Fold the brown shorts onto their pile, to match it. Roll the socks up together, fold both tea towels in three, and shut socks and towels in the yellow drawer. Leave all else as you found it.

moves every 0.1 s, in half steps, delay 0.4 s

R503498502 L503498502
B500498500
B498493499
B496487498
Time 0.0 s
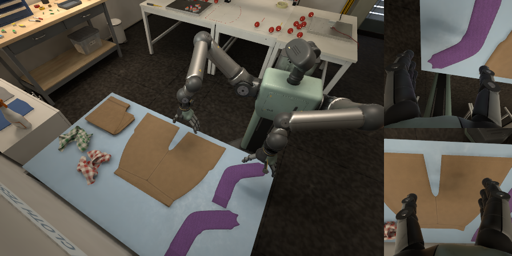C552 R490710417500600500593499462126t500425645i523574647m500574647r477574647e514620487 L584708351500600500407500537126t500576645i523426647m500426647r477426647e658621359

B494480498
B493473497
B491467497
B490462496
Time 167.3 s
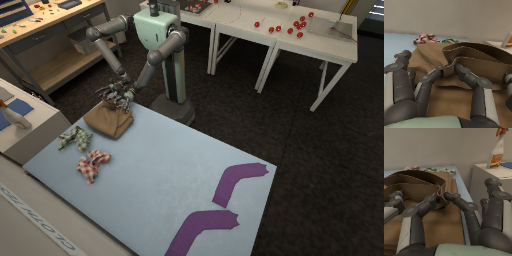C552 R337736500452505413412500548002t500478644i523578645m500498644r477578645e327655575 L366736479452506413412499548001t500520644i523422645m500502645r477423646e441659510

R503498507 L504500505
R507500511 L509500508498500499500
R511500516 L513500513
R513500517e493516503 L516500516
R515500518e493516503 L516500516499498502500
R514500520e492514502 L517500518
R514500520e492518505 L517502518
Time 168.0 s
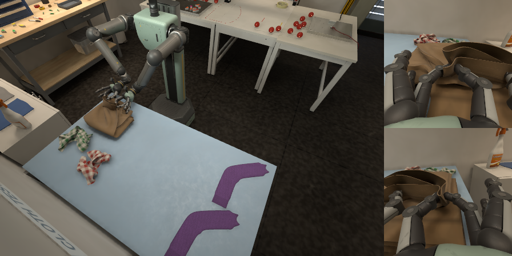C552 R339736502452505412412500548002t500478644i523578645m500498644r477578645e326656575 L367737480452506413413500548001t500520644i523422645m500502645r477423646e441658510

R514502520 L516502516498500499500
R511500516 L513502513
R507498511 L511500509
hold
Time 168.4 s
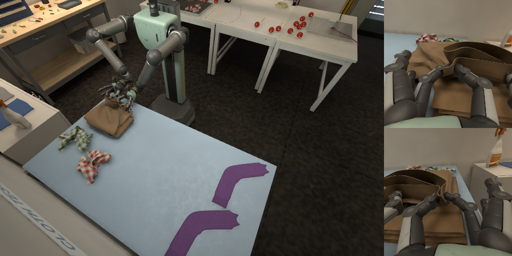C552 R342737506452505412412500548002t500478644i523578645m500498644r477578645e324659577 L371737484452505412412500548001t500520644i523422645m500502645r477423646e441658511

R502500504t500515495 L503498502
hold
R501498503
hold
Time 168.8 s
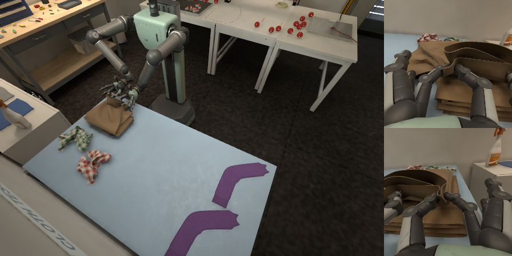C552 R343737507452505412412500548002t500478644i523578645m500498644r477578645e324661577 L372737486452505413413500548001t500520644i523422645m500502645r477423646e441658511

Lr500499499
Rt500510497i500507497m500492494r500506497 Lt500490497i500493497m500510493r500493496
Rt500502500i500516491m500512501r500514492 Lt500499500i500484491m500490500r500484491e508508495
Rt500496501m500526502r500519489 L503500502t500506501m500475502r500477485
Rt500495501i500513491m500527502r500515490 Lt500507501i500487491m500473502r500483489
Rt500494501i500512491m500520502r500511492 Lt500508501i500488491m500479501r500489492
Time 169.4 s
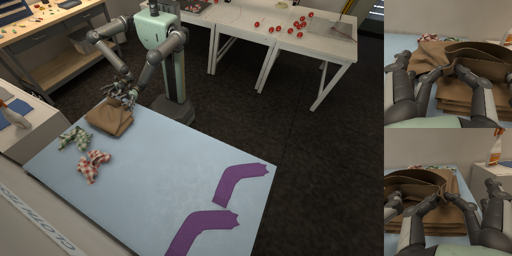C552 R343737508452505412412500548002t500478644i523579645m500498644r477579644e324661577 L372737486452505413412500548001t500520644i523421645m500502645r477421645e441659511

R501498503t500497501m500509501r500508494 Lt500504500m500491500r500495496
Ri500506495m500502500 Lt500502500i500494495
hold
Li500498499
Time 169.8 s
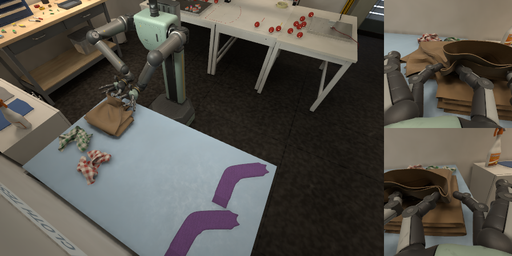C552 R343737508452505413412500548031t500474645i523596634m500523646r477597633e324661577 L373738486452505412412500548031t500525645i523404634m500477647r477399631e442659510

R502498504i500501499 L503498502
R501498505 L505498503
R501498505 L504498505
R501498505 L504498505e505508499
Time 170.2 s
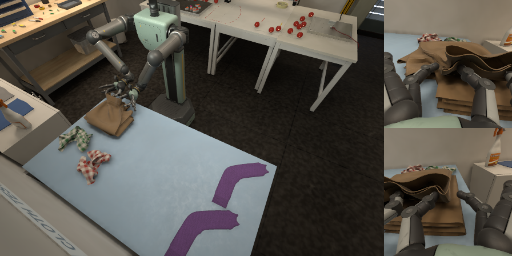C552 R343737508452505413412500548034t500473645i523602629m500525646r477603629e323661577 L373738486452505412412500548035t500527645i523397629m500474646r477397629e442659510

R501498505 Le507510492
Re499506502 L503498502
R501498503 L503498502
hold
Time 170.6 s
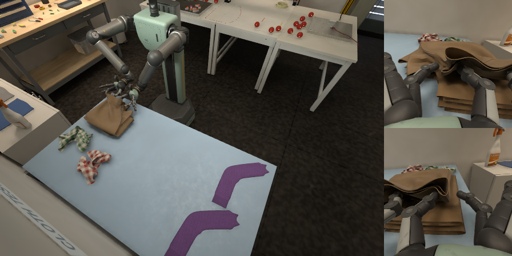C552 R343737509452505413412500548034t500473645i523602629m500525646r477603629e323661577 L374738487452505412412500548035t500527645i523397629m500474646r477397629e442660510

R501498503
hold
hold
hold
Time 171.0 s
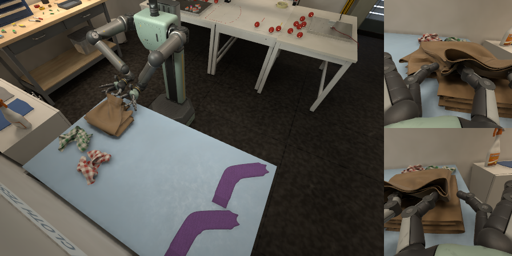C552 R343737509452505413412500548034t500473645i523602629m500525646r477603629e323662578 L374738487452505412412500548035t500527645i523397629m500474646r477397629e443660510

hold
hold
R502500501
hold
R502498501
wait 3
R504498509 L505498508
R507498516 L511498513e509512496
R511498525 L515496521e514516492
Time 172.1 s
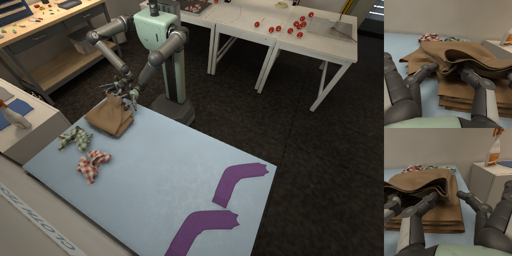C552 R343737509452505413412500548034t500473645i523602629m500525646r477603629e323662578 L374738487452505412412500548035t500527645i523397629m500474646r477397629e443660510

R513496529 L518496525e516518496
R512496531 L520496526e515518495
R510498530e488518512 L520496526e512514496
R511496528e486522512 L518494525
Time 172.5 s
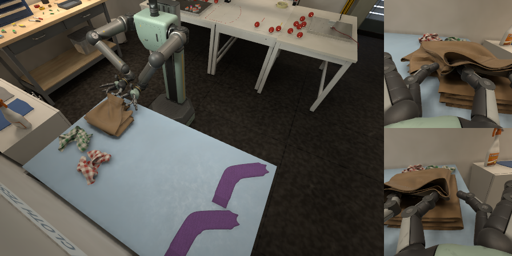C552 R345737513452505413412500548034t500473645i523602629m500525646r477603629e322663579 L376737490452505413412500548035t500527645i523397629m500474646r477397629e445662509

R510496527501500498500e485518514 L519494523
R508494526504500498500e484508516 L519492523504500498500e527516490
R507490523507500497500e481500516 L519490523507500497500
R505486522507500497500e479498520 L521488520508500495500
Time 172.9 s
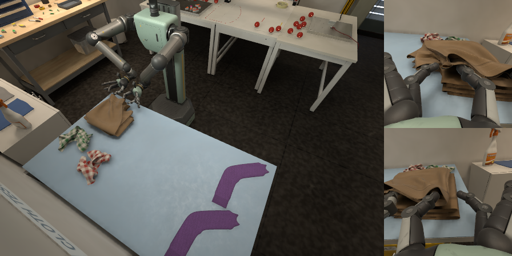C552 R347736518452505413412500548034t500473645i523602629m500525646r477603629e319666581 L380737494452505413412500548035t500527645i523397629m500474646r477397629e448665507

R505484522507500497500 L518484520508500495500
R504484521508500495500 L518482520509500496500
R503482518508500495500 L518482520508500498500
R502482515505500496500 L514484515507500497500
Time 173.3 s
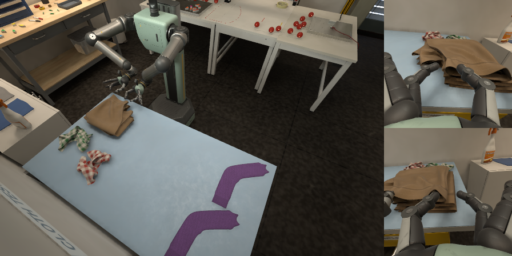C552 R348735523452510413412500548034t500473645i523602629m500525646r477603629e314668585 L384735499452510413412500548035t500527645i523397629m500474646r477397629e455667505

R503486511504498498500 L510488511
hold
L502496501500500500500
hold
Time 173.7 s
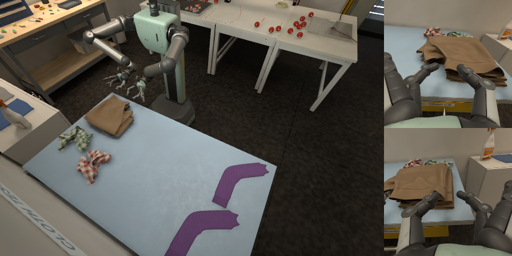C552 R348731527452516414413500549034t500473645i523602629m500525646r477603629e309667591 L387732503452517414412500548035t500527645i523397629m500474646r477397629e463668503

L501498503
hold
R501488503e500492500 L501488503e500490500
R502474501e500476500 L502474501e500474500
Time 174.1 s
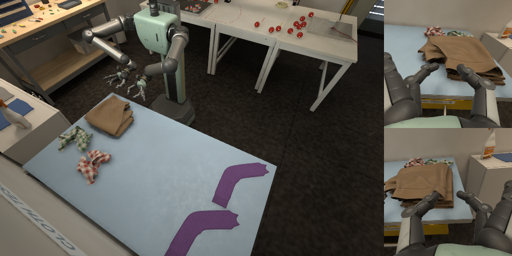C552 R348731527453518413412500548034t500473645i523602629m500525646r477603629e308667592 L388731503453517414412500548035t500527645i523397629m500474646r477397629e464668503

R502458501e500462500 L502458501e503462499
R502448504e498456503 L501448503e505456499
R501446503e498452503 L502446501e505452499
R502450501e500454500 L502450501e503454499
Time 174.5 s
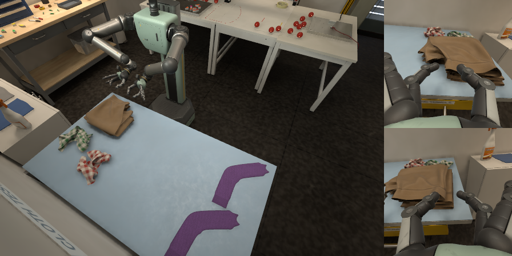C552 R348728527453517413412500548034t500473645i523602629m500525646r477603629e308664592 L388728503453517414412500548035t500527645i523397629m500474646r477397629e464666503

R502452501e501454498 L502454501e500454500
R502460501e503456495 L502460501e495454501
R502470501e509458489 L501468503e487456502
R501484503e508474491 Le490474501
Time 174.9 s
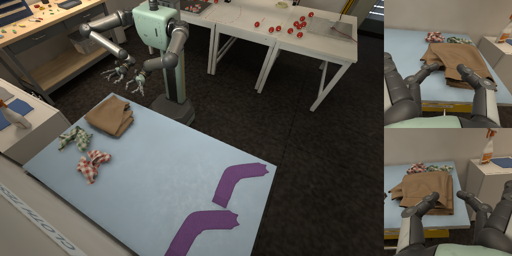C552 R349716527453517413412500548034t500473645i523602629m500525646r477603629e307654593 L388716503453517414412500548035t500527645i523397629m500474646r477397629e466656503

R501496503e500494496
Re499502502
hold
L502496501
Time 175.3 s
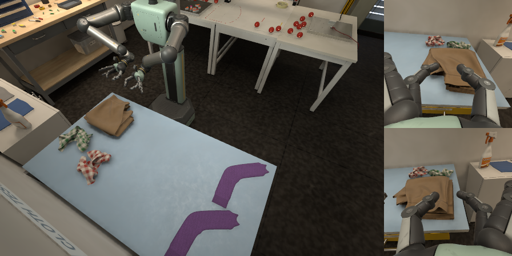C552 R349711528453517413412500548034t500473645i523602629m500525646r477603629e308646592 L388711503453517414412500548035t500527645i523397629m500474646r477397629e464648503

hold
B501502501
B504505502
B508509503
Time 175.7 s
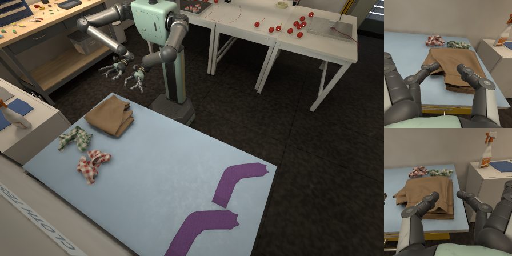C552 R349711527453517413412500548034t500473645i523602629m500525646r477603629e308647592 L388711503453517414412500548035t500527645i523397629m500474646r477397629e464648503

B511514505
B514518507
B518521508
B521525510
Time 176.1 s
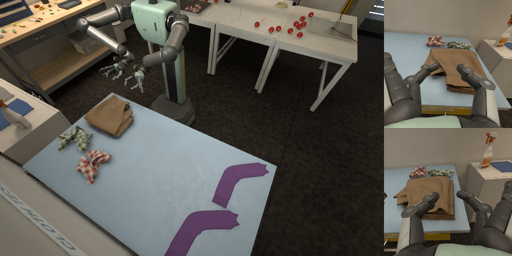C552 R350711525454517413412500547034t500473645i523602629m500525646r477603629e309647589 L389711501453517413412500548035t500527645i523397629m500474646r477397629e466648501

B523529511
B525532513
B528535514
B531539515
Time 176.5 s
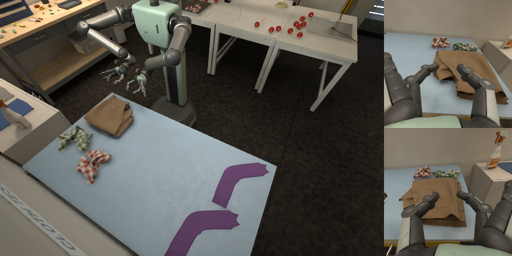C552 R358711509456517412410500545034t500473645i523602629m500525646r477603629e315647575 L398711487456517412411500545035t500527645i523397629m500474646r477397629e473648491

B533542516
B535544517
B538547518
B540550519
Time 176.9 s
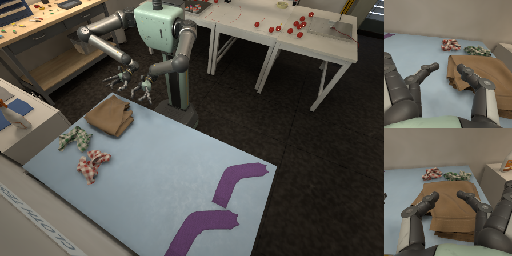C552 R369711491459517410409500541034t500473645i523602629m500525646r477603629e325647552 L410711469459517410409500542035t500527645i523397629m500474646r477397629e487648474

B541552520
B542553521
B543555522
B544557522
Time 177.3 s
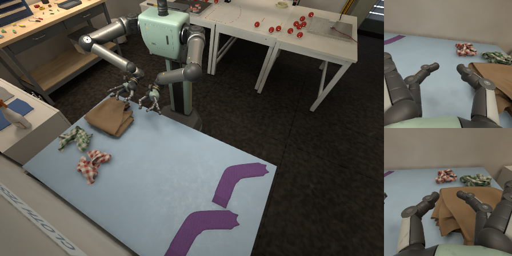C552 R390711459465517408407500536034t500473645i523602629m500525646r477603629e340647522 L432711440465517408407500536035t500527645i523397629m500474646r477397629e506648453

B545557522
B546558522
B546559522
B546559523
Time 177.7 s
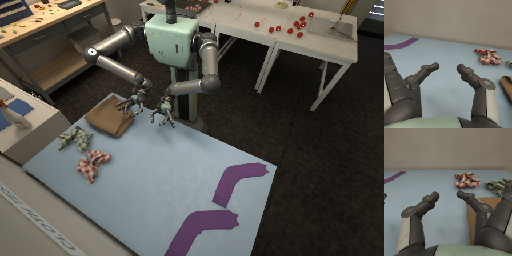C552 R410711432470517406405500530034t500473645i523602629m500525646r477603629e359647488 L454711416470517406405500531035t500527645i523397629m500474646r477397629e529648430

B545558523
B546558523
B545556522
B545557522
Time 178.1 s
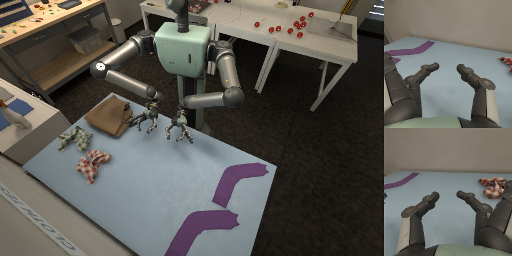C552 R441711397478517404403500523034t500473645i523602629m500525646r477603629e382647453 L485711384477517404403500523035t500527645i523397629m500474646r477397629e555648407

B543555521
B541553520
B541551520
B539549519
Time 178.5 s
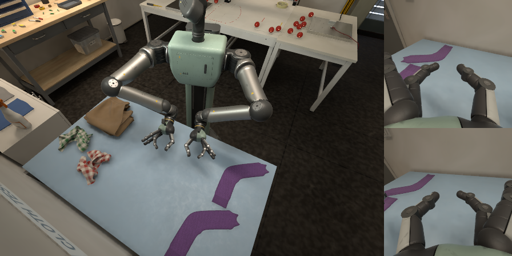C552 R469711369484518403401500516034t500473645i523602629m500525646r477603629e407647420 L514711359484517403401500517035t500527645i523397629m500474646r477397629e583648387

B537547518
B535544517
B533542516
B531539515
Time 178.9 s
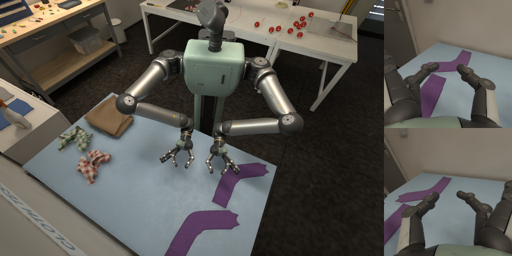C552 R496711346490517402401500510034t500473645i523602629m500525646r477603629e431647393 L541711338489517402401500511035t500527645i523397629m500474646r477397629e609648370

B528535514
B525531512
B522528511
B520525510
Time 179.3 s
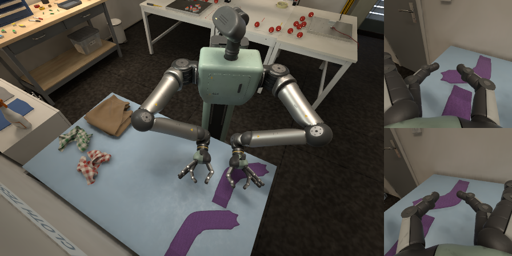C552 R516711330494517402400500506034t500473645i523602629m500525646r477603629e452647371 L562711324494517402400500506035t500527645i523397629m500474646r477397629e631648357

B517521508
B514517506
B511513505
B507509504
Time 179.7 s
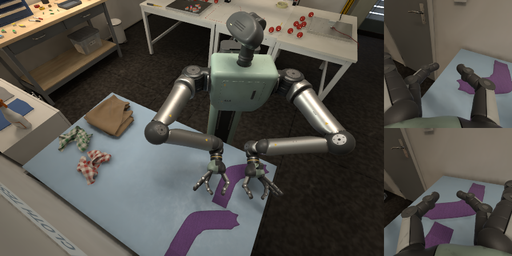C552 R533711318498517402400500502034t500473645i523602629m500525646r477603629e467647357 L579711314497517402400500503035t500527645i523397629m500474646r477397629e647648349

B504504502
hold
hold
hold
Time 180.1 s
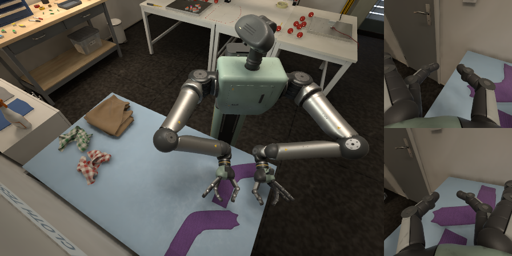C552 R541711312499518402400500501034t500473645i523602629m500525646r477603629e474647350 L587711309499517402400500501035t500527645i523397629m500474646r477397629e654648345

hold
hold
hold
hold
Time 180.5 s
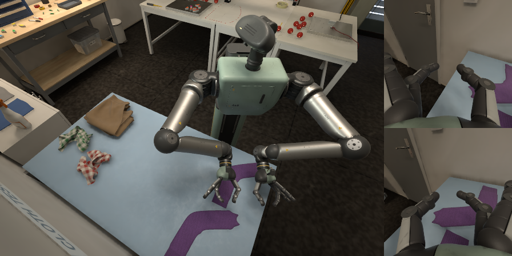C552 R541711312499517402400500501034t500473645i523602629m500525646r477603629e475647350 L586711309499517401400500501035t500527645i523397629m500474646r477397629e654648345

hold
Lt500502501i500501501m500499501r500501501
Lt500512504i500507506m500488504r500507506
Lt500530505i500517512m500476504r500517512
Lt500542501i500523515m500461501r500524515
Lt500539496i500522512m500463496r500521511
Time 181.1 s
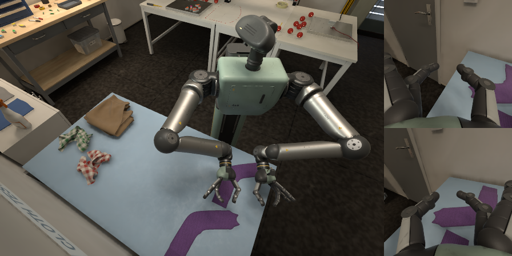C552 R541711312499517402400500501034t500473645i523602629m500525646r477603629e475647350 L587711309499517401400500501035t500527645i523397629m500474646r477397629e654648345

Lt500525495r500514507
Lt500514496m500488497r500507503
Lm500495499
Lt500503499
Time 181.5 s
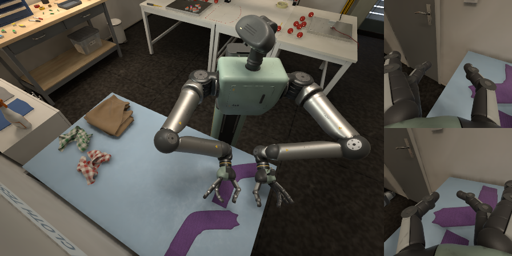C552 R541711312499517402400500501034t500473645i523602629m500525646r477603629e475647350 L587711309499517401400500501107t500563649i523419644m500438650r477419644e654648345

R499498502501502498500 L502498501502500501500t500497499i500504500m500504500r500504500
R495498497503504490500 L502498501506498506500t500493500i500507500m500508500r500507500
R490498494508508484500 L503498499511498509500t500491500i500510500m500510500r500509500
R487498490511512478500 L505498499514498511500t500490500i500510500m500510500r500510500
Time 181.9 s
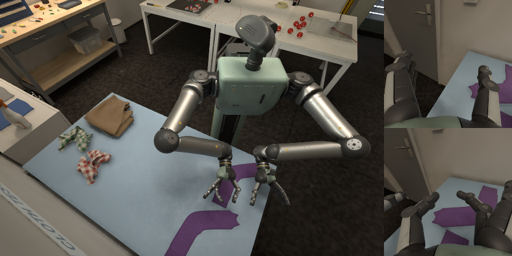C552 R541711312499517402400500501034t500473645i523602629m500525646r477603629e475647350 L587711309499517401400500501126t500576645i523425646m500426647r477426647e654648345

R484498488511514474500 L507496497517498515500t500491500i500510500m500510500r500510500
R484498488511516474500 L505498499518498516500t500492500i500510500m500511500r500511500
R486498489512516472500 L504498498518496516500t500494500i500511500m500511500r500511500
R484498488512514472500 L504498498518496516500t500494499i500511500m500511500r500511500
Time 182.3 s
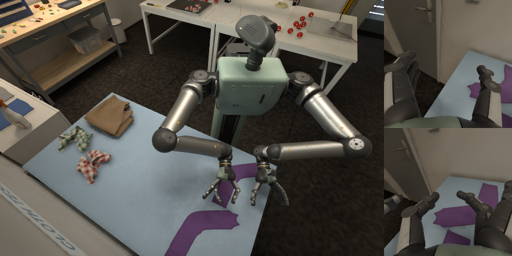C552 R539711310495523403401511507034t500473645i523602629m500525646r477603629e469649353 L587711308499524403400494499112t500567646i523436647m500437647r477436647e660650347

R485498486512514472500 L505498496518498516500t500493499i500511500m500511500r500511500
R485498486511514474500 L502496497517500515500t500492499i500512500m500511500r500511500
R484500488510512476500 L502496497517498515500t500491500i500512500m500511500r500511500
R487498490509510477500 L502496497513498513500t500491500i500512500m500511500r500511500
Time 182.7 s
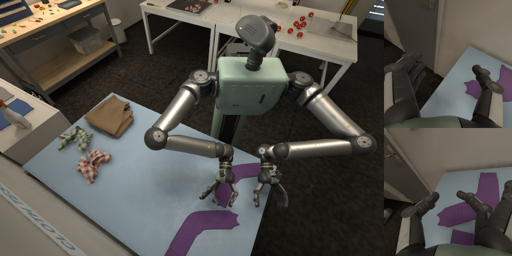C552 R535711307490532406406528519034t500473645i523602629m500525646r477603629e459656360 L588711307499536407401484495094t500559646i523447647m500448647r477448647e672658354

R489498491508510479500 L502496497511498513500t500490500i500511500m500512500r500512500
R489498491507510481500 L498492496509500512500t500490500i500510500m500506500r500511500
R489498491508510484500 L499496497510498511500t500490500i500505500m500505500r500505500
R491498492507508485500 L499494497508498510500t500490500i500504500m500504500r500504500
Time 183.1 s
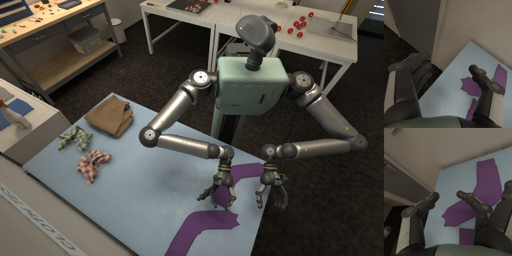C552 R532711304488543410415543532034t500473645i523602629m500525646r477603629e451669370 L589712306496549413404474490072t500551645i523461647m500461647r477460647e680680369

R491498492506508483500 L502494497510498511500t500489500
R490496489507510481500 L508496495513496510500t500499499m500502499r500502499
R489498491507512481500 L509500496513494510500t500490498i500506499m500507499r500506499
R487496490507514481500 L508498495513494510500t500497500i500501500m500501500r500501500
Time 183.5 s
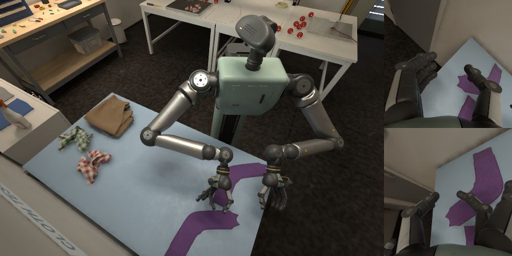C552 R529712302487550415425551541034t500473645i523602629m500525646r477603629e451684380 L589711306492555417406468487053t500540645i523471647m500469647r477471647e673704385

R485496486507518481500 L508498495515492507500t500495500r500499500
R484500488507522481500e546546513 L504500498516490505500i500498500e313510509
R485498486507524481500e550540507 L501498498511492504500t500498500
R488500488508520484500e546534505 L500498500
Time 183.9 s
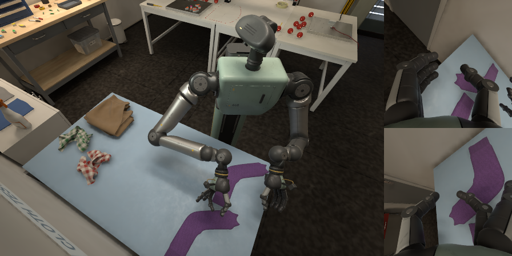C552 R527712300488557419436558550034t500473645i523602629m500525646r477603629e458701389 L590711305489562422409462482040t500533644i523474646m500475646r477475646e642725401

R496498495504510493500e525516501
Le495496492
hold
hold
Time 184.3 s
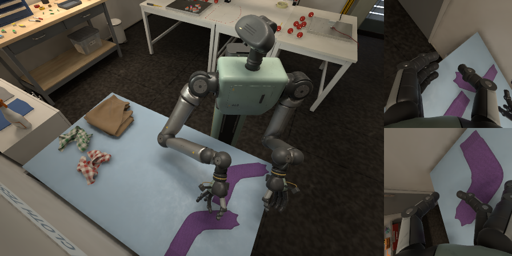C552 R523712296485565425456563564034t500473645i523602629m500525646r477603629e468711392 L590712304490569428412460474038t500529645i523473647m500473647r477473646e614726403

hold
R505502499499504495500 L501500503
R508504498496508491500 L500502504501498503500
R505502499497506493500 L500502504
